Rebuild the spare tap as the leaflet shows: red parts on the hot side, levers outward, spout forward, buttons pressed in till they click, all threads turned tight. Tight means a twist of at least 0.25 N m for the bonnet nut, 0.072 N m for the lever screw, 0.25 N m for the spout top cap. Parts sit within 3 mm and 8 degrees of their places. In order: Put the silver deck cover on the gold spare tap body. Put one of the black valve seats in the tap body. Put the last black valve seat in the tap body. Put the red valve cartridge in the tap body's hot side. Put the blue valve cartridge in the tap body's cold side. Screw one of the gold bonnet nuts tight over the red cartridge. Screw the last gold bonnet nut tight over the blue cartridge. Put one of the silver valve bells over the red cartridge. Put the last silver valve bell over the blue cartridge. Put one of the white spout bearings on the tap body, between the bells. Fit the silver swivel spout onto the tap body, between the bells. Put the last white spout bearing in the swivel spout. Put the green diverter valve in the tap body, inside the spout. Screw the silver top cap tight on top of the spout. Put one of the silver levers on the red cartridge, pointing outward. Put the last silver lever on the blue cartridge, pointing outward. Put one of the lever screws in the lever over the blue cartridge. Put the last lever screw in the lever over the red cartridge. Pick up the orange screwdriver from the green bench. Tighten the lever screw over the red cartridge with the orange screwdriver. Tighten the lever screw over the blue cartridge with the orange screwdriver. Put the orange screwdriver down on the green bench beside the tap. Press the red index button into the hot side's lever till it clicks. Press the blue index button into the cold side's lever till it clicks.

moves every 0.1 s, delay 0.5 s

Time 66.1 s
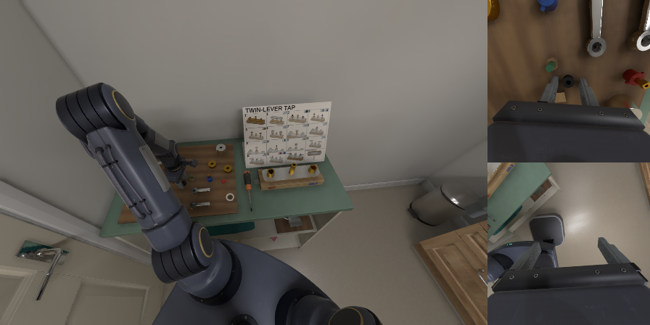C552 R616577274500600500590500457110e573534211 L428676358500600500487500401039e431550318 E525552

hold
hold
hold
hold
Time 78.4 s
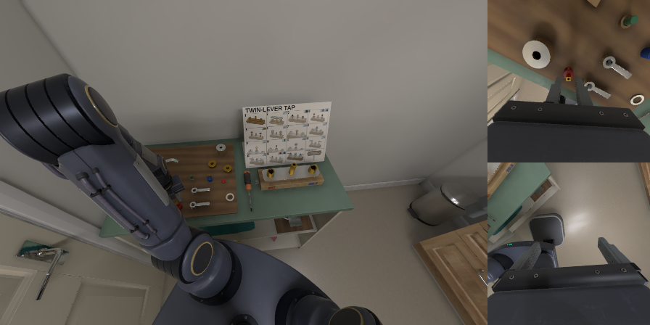C552 R616577274500600500590500457110e572534211 L429664329500600500586500551025e441536296 E525552

L500505499
hold
hold
L499499499500500500474
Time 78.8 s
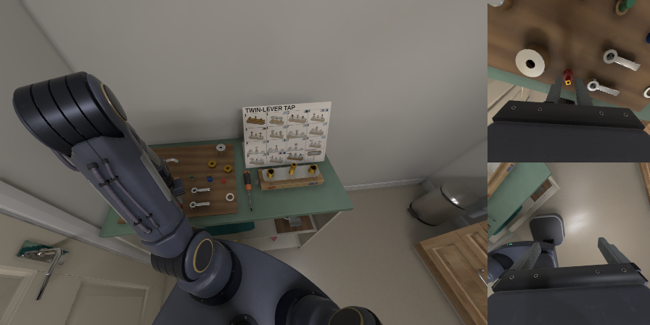C552 R616577274500600500590500457110e572534211 L429668329500600500594500533025e441537301 E525552

hold
hold
L500500500
hold
hold
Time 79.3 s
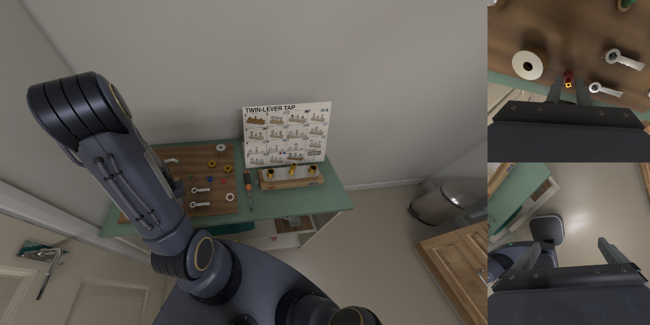C552 R616577274500600500590500457110e572534211 L429670329500600500595500532025e441539304 E525552

hold
L500500499
hold
hold
L502492500
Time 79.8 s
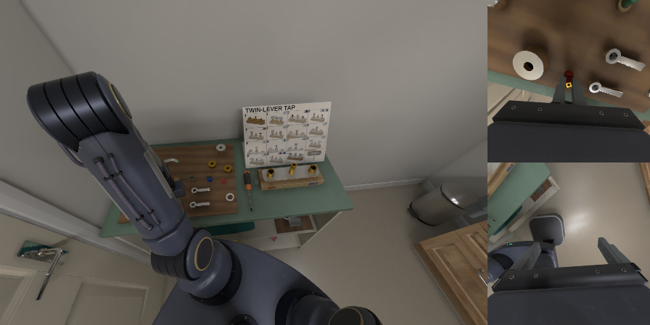C552 R616577274500600500590500457110e572534211 L429670329500600499595500532011e441539304 E525552

L506483502
L520476506500501500500
L534474511500502500500
L544478515500503500500
L550484517500503500500
L553488518500503500500
L554490518500503499500
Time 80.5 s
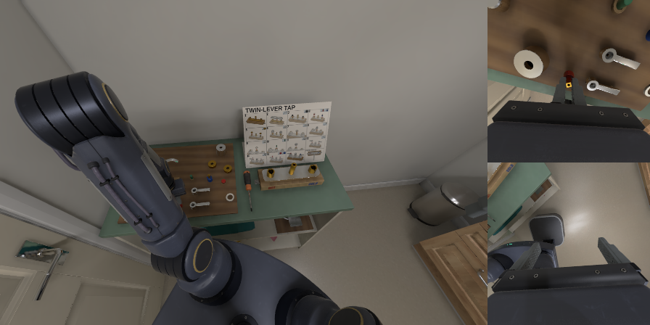C552 R616577274500600500590500457110e573534211 L430668329500600500595500532010e442537300 E525552

L554491518500503499500
L554491518500504499500
L553491518500504499500e532501515
L552492518500504499500
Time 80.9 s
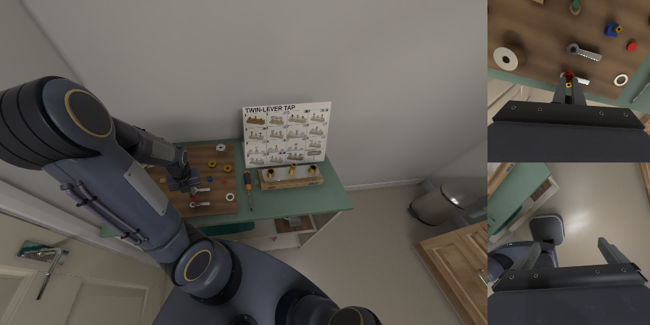C552 R616577274500600500590500457110e573534212 L448658336499600500596501528010e442534292 E525552

L553492518500504499500
L553491518500503499500
L553491518501503499500
L552491518501504500500
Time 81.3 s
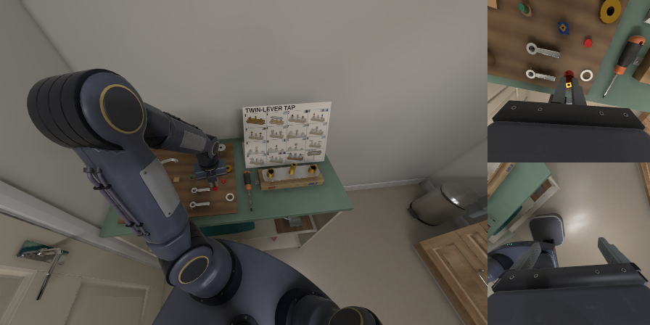C552 R616577274500600500590500457110e572534211 L471654344499600500597501523010e452534299 E525552

L552492518500504500500
L552493518500503499500
L547497516500502499500
L539500513500502499500
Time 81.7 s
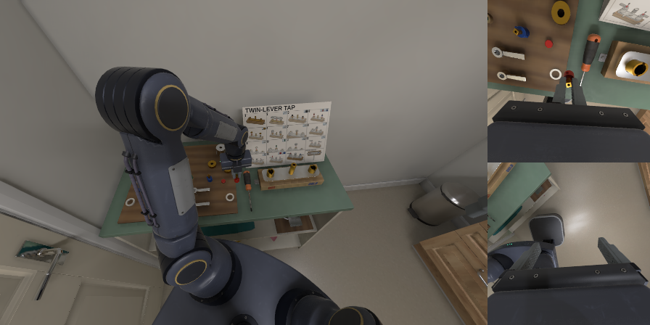C552 R616577274500600500590500457110e572534211 L495650352500600499598500518010e466536305 E525552

L525505509
L513509505
L503508501
L499504500
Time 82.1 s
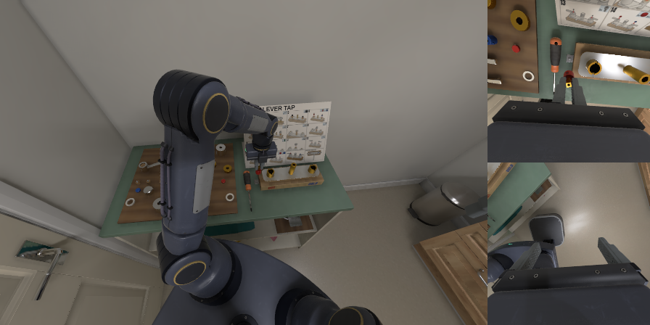C552 R616577274500600500590500457110e572534211 L515647359499600499599501513010e481540310 E525552

hold
hold
hold
hold
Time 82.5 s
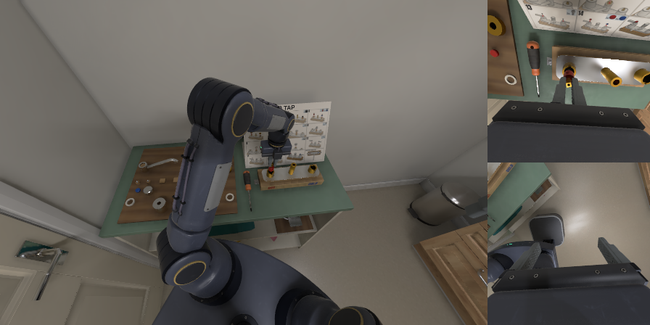C552 R616577274500600500590500457110e572534211 L529649364500600499599500511010e489545314 E525552

hold
L498499499
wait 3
L499500500
L499501500
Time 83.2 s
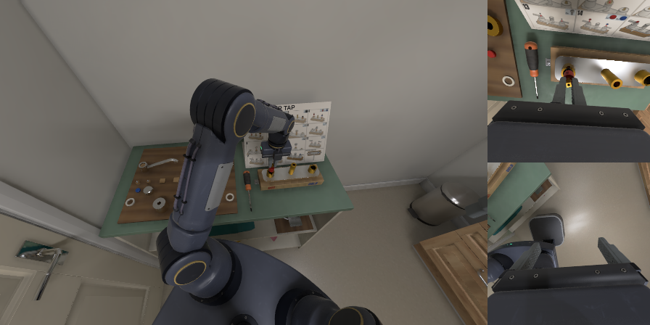C552 R616577274500600500590500457110e572534211 L530650364500600499599500511010e490546314 E525552

L499502499500501501500
L499504499
L499505499
L499505499
L499505499
L499505499
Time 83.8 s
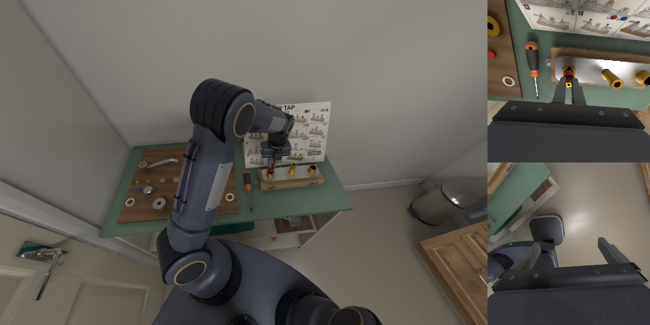C552 R616577274500600500590500457110e572534211 L530651364500600499599500511010e490546315 E525552

L499505500
L499505500
L499505499
L499505499
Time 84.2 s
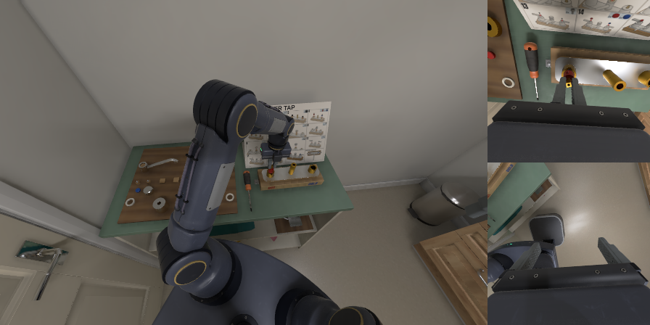C552 R616577274500600500590500457110e572534211 L530653364499600499599501510010e491547315 E525552

L499505499
L499505499
L499499500
hold
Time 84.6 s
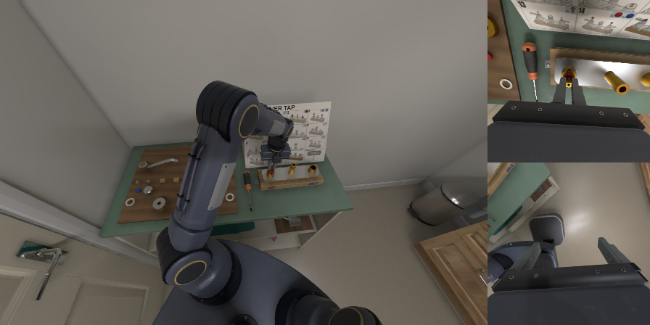C552 R616577274500600500590500457110e572534211 L530655364499600499599501510009e492548316 E525552

L499500499
hold
hold
hold
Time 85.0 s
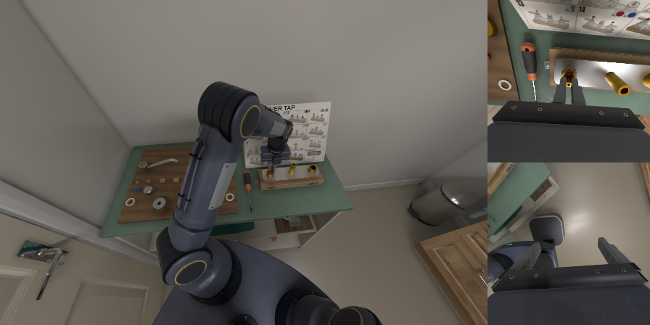C552 R616577274500600500590500457110e572534211 L530656364499600499599501510009e492548317 E525552

hold
L499500499
L499503499500499499500
L499504499
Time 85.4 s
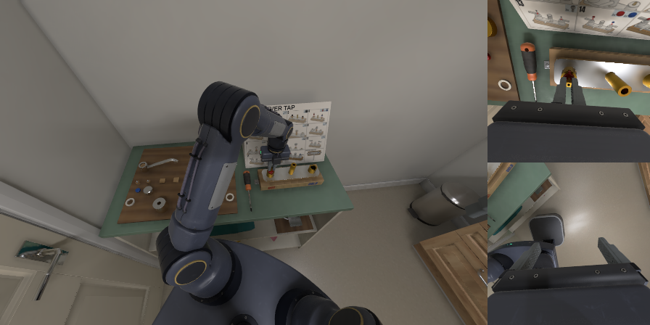C552 R616577274500600500590500457110e572534211 L530657364499600499599501510009e492548317 E525552

hold
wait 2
L499500500500500500512
hold
hold
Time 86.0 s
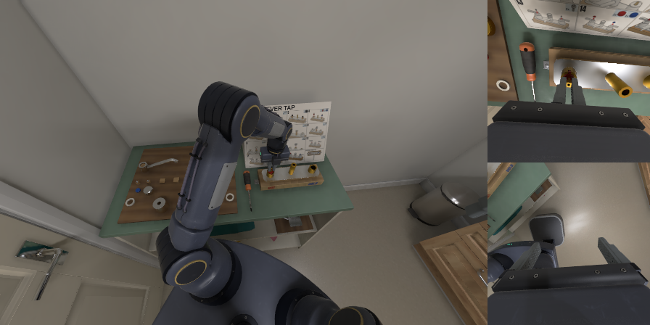C552 R616577274500600500590500457110e572534211 L530658364500600499599500511009e492548317 E525552

hold
hold
hold
L499496499
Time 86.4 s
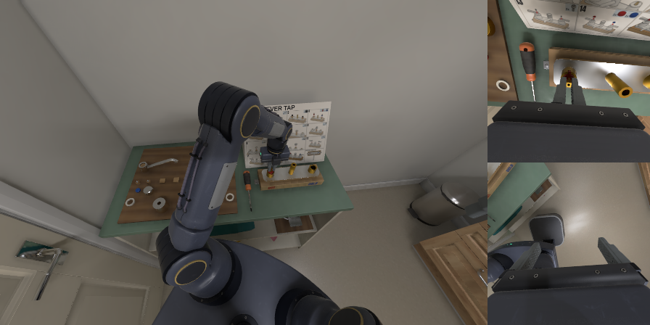C552 R616577274500600500590500457110e572534211 L530658364500600500599500511009e492548317 E525552

L499490499
L495485499
L486485499
L474488499500501500505
L459493500
L449496500
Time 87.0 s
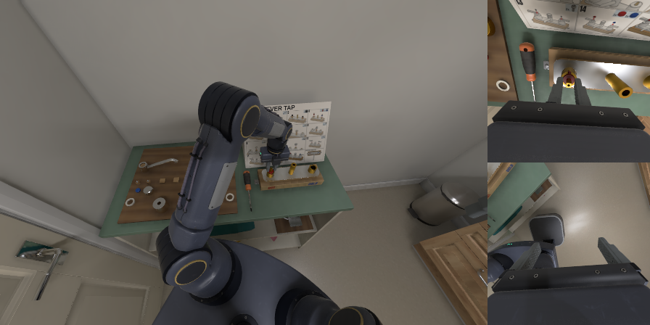C552 R616577274500600500590500457110e572534211 L530657364500600499599500511021e492548317 E525552

L444499499500501500500
L445500499
L446501499500501500500
L445501499500501500500
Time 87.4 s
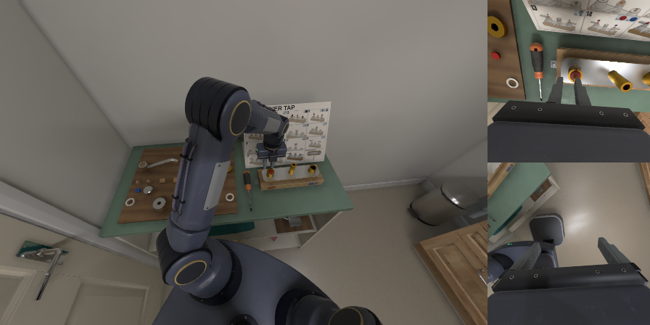C552 R616577274500600500590500457110e572534211 L526652364500600500599500511021e486545315 E525552

L444502499501502500500
L445503499
L445505499500501501500
L447510499
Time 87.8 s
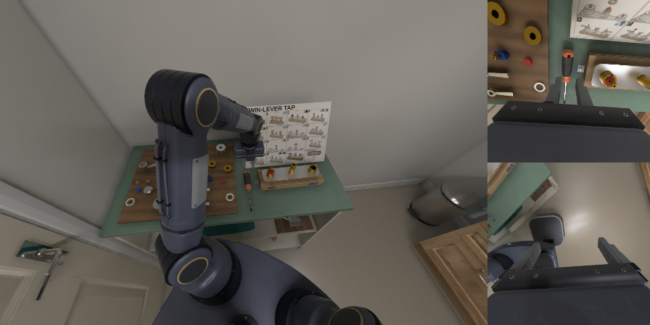C552 R616577274500600500590500457110e572534211 L501651364500600500600500509026e473540313 E525552

L455516499500501501500
L468520499
L483521499
L493517499
